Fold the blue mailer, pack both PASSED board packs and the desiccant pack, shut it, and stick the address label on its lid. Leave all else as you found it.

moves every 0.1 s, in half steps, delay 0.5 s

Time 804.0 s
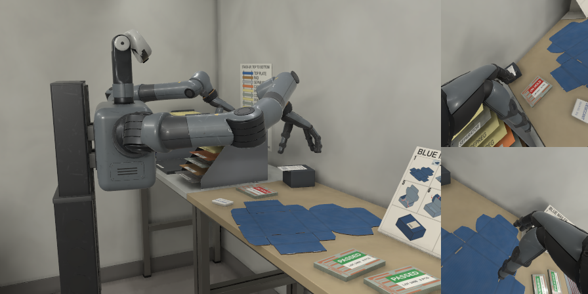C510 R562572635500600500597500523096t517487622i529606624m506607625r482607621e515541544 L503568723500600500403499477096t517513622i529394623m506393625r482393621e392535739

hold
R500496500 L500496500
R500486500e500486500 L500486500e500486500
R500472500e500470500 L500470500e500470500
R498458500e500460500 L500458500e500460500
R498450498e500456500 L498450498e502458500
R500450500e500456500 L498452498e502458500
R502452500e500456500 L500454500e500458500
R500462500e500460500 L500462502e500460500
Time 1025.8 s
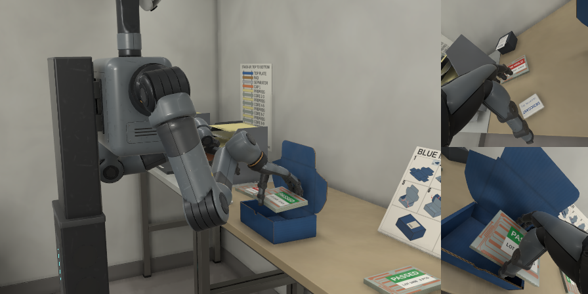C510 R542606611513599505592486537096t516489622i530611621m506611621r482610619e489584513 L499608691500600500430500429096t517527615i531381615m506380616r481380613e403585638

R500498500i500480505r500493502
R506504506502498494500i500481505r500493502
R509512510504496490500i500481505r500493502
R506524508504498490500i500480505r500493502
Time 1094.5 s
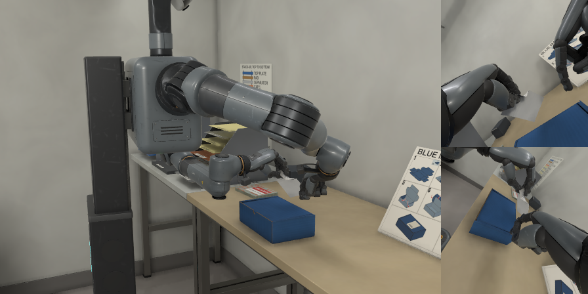C510 R564604580499599512489488599000t535577594i530610621m506540565r487538559e533529477 L547588618564564542440576477000t517458622i524446623m506450624r487451621e455578669

L484516493529522513500e502476532
L484514495527520511500e505476530
L486512495525518511500
L490510496518514509500
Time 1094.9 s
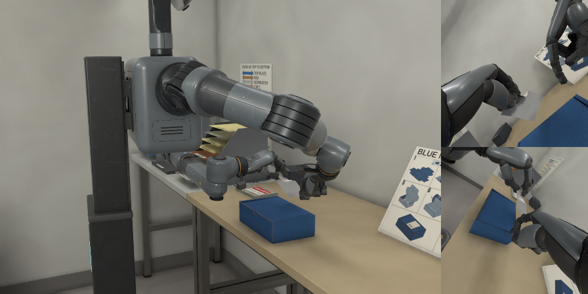C510 R564604580499599512489488599000t535577594i530610621m506540565r487538559e533529477 L545590617565562544435576490000t517458622i524446623m506450624r487451621e454576672

hold
L500500500502502500500
hold
hold
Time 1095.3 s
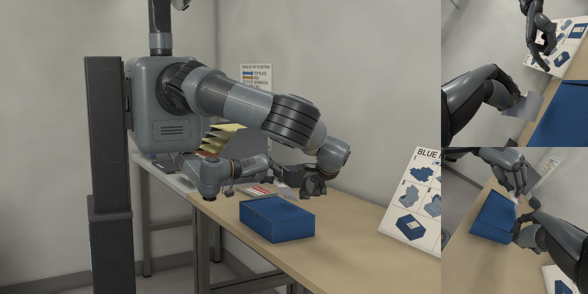C510 R564604581499599512489488599000t535577594i530610621m506540565r487538559e533529477 L542592616567559546429569514000t517458622i524446623m506450624r487451621e454571679

L502512502
R498502504 L502522502t502489496i499508497
R489508527 L498524498
R479514555 L490522494
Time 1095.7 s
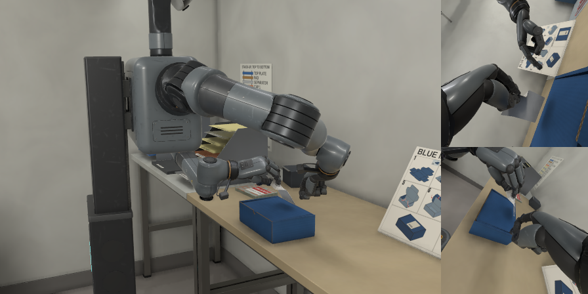C510 R564604581499599512489488599000t535577594i530610621m506540565r487538559e533529477 L541594616568557547428564527000t517458622i524446623m506450624r487451621e454569681

R472520575500498500500 L482528493
R470522583 L476536491
R468528581 L476540491
R473534569500498500500 L480538493
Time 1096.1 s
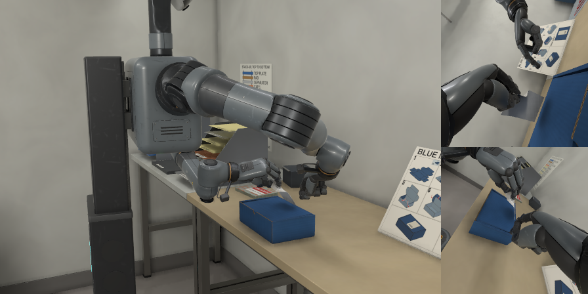C510 R564604581499599512489488599000t535577594i530610621m506540565r487538559e533529477 L541596616568557547428564527000t517458622i524447623m506450624r487451621e454570681

R482538547 L486532493e500506494
R489538525 L490526496
R495532512 L496514498
R498524506
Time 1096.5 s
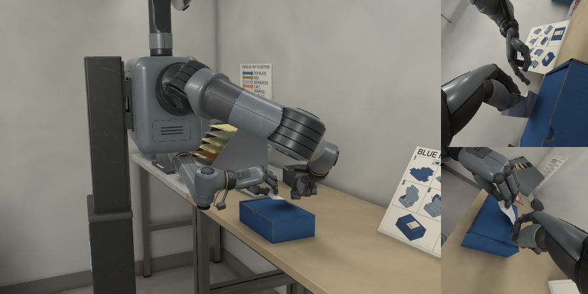C510 R559608596498599512488488599000t535577594i530610621m506540565r487538559e538538486 L538603614568557547428564527000t517458622i524447623m506450624r487451621e453571679

R500518506 Lt502487494i499510495
R500518504 Lt503484494i499512495m500506497
R500518502 Lt503482492i499513494m500507496
R500516502
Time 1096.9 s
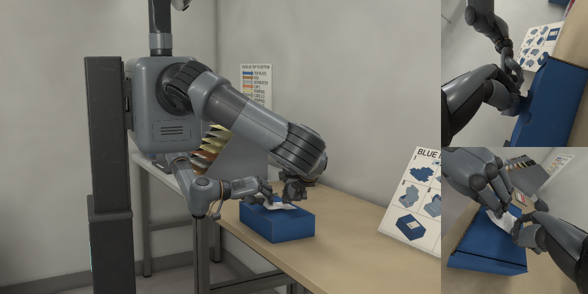C510 R554616607498599512487488598000t535577594i530610621m506540565r487538559e539546495 L535610613568556547428564527000t517458622i524447623m506450624r487451621e452573677

L500502500t504482492m500508496r500501500
R500514502 Li499513493
Ri500499501 Lt503486494i499510495m500506497
L500500500t501495499i500503499m500502499
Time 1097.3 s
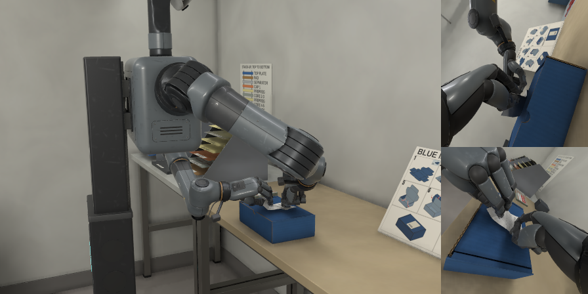C510 R554619608498599514487486598000t535577594i530611620m506540565r487538559e539548496 L534610613568556547428564527000t516457622i524447623m506450624r487451621e452573677

Ri500498501 L502498502t500501500i500499500m500499500r500499500
Lt500501500i500498500m500499500r500497500
Ri500499500 L504496502t500502500i500498500m500498500r500496500
Ri500499500 L504496502t500503500i500498500m500498500r500496500
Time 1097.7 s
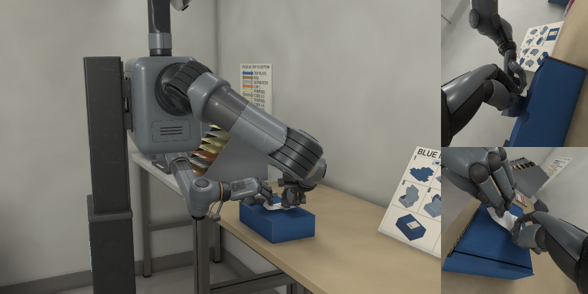C510 R554619608498599515487485598000t535577594i530611620m506540565r487538559e539549496 L534610613568556547428564527000t516457622i524447623m506450624r487451621e452573677

R500514500i500498500 L502496502t500507500i501494500m500492500r499493500
Ri500498501 Lt500515501i501489501m500489500r499485501
Ri500497501 Lt500517501i501490501m500489500r499487500
Lt500516501i500494501m500492500r499492500
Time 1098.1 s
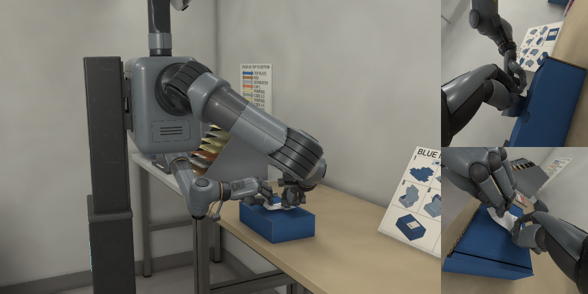C510 R554619608498599516487484598000t535577594i530610621m506540565r487538559e539549496 L534610613568556547428564527000t516458622i524445623m506449624r487451621e452573677

Ri500497502 Lt500511500r500497499
Ri500496502 Lr500499500
hold
Ri499494502 L498498500t499501500
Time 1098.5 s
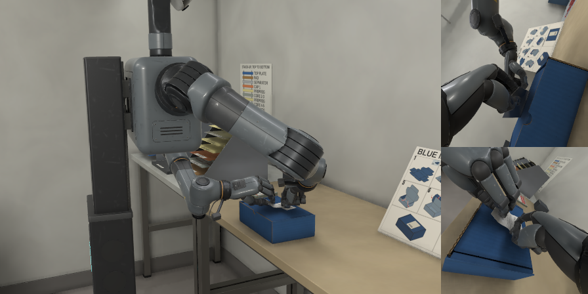C510 R554619608498599515487485598000t535577594i530611619m506540565r487538559e539549496 L535609613568556547428564527007t517464622i525439623m506442624r486442621e452573677

Ri499494503 L496496500t499499500
L488496495t499498500
Ri499493503 L480496493t498497500
L471494487t499497500
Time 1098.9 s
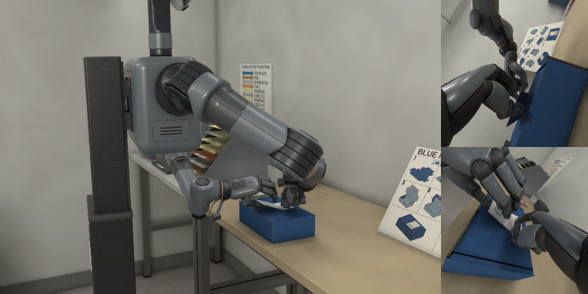C510 R554619609498599515487485598000t535577594i530613619m506540565r487538559e539549496 L535609613568556547428564527029t518479623i525433624m506434624r486434621e452573677

L463494484t499497500
L463490482t500497500
Ri499492503 L465484484t500497500
R504502494 L478482493489494511500
